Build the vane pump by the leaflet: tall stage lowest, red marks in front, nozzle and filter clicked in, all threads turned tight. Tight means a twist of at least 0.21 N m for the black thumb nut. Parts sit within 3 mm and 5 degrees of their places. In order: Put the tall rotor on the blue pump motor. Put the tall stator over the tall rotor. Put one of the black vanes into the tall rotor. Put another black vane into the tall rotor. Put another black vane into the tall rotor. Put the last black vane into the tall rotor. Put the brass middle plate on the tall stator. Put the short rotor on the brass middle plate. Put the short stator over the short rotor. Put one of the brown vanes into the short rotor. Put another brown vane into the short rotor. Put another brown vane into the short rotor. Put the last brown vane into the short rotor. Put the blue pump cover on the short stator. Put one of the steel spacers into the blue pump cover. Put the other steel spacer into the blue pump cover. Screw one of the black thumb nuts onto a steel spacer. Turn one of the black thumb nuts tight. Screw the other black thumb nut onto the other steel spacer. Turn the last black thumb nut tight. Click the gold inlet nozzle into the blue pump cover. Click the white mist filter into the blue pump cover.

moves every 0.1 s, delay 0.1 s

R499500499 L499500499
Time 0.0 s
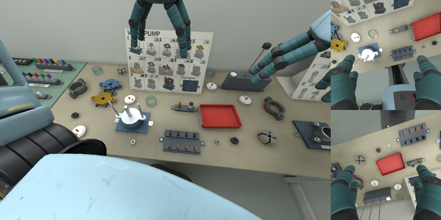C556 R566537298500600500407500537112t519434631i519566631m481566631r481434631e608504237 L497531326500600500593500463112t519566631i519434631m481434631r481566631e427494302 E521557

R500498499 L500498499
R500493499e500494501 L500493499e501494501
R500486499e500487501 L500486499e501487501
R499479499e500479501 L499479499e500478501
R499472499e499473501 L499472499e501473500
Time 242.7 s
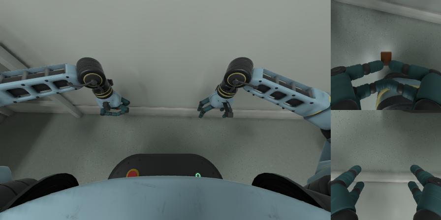C556 R554604320500600500400500500092t519446631i519554631m481554631r481446631e616557277 L446604319500600500599500514007t519512609i519489608m481496608r481507608e384539277 E500557

B494504511
B488508520
B483511528
B479514536
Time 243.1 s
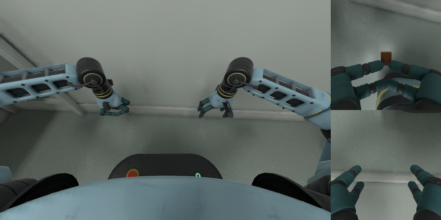C557 R554605320500600500400500500092t519446631i519554631m481554631r481446631e616557276 L446604319500600500599500514007t519512609i519489608m481496608r481507608e383539277 E500557

B474516543
B470519551
B465521558
B462523564
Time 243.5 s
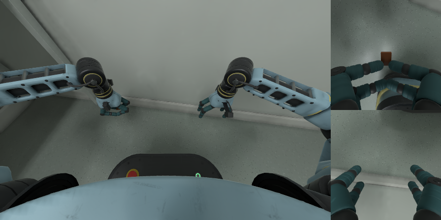C556 R554605320500600500400500500092t519446631i519554631m481554631r481446631e616557276 L446604319500600500599500514007t519512609i519489608m481496608r481507608e383539277 E500557

B458525569
B455527574
B453528579
B451529582
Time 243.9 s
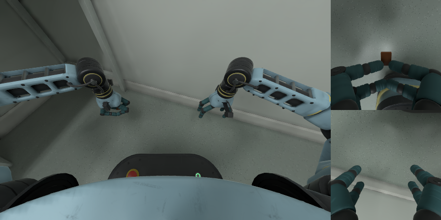C557 R554605320500600500400500500092t519446631i519554631m481554631r481446631e616557276 L446604319500600500599500514007t519512609i519489608m481496608r481507608e383539277 E500557

B449530585
B447531587
B446531589
B446531589
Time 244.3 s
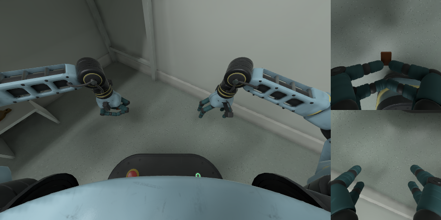C556 R554604320500600500400500500092t519446631i519554631m481554631r481446631e616557276 L446604319500600500599500514007t519512609i519489608m481496608r481507608e384539277 E500557

B446531588
B447530587
B448529585
B450529582
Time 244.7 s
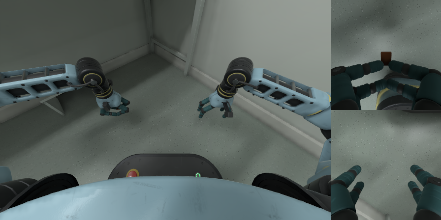C556 R554604320500600500400500500092t519446631i519554631m481554631r481446631e616557277 L446604319500600500599500514007t519512609i519489608m481496608r481507608e384539277 E500557

B453528578
B456527574
B459525569
B462523564
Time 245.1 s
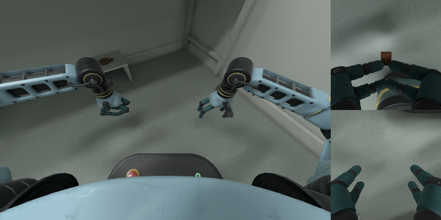C556 R554604320500600500400500500092t519446631i519554631m481554631r481446631e616557277 L446604319500600500599500514007t519512609i519489608m481496608r481507608e384539277 E500557

B466521557
B470518551
B474516543
B479513536
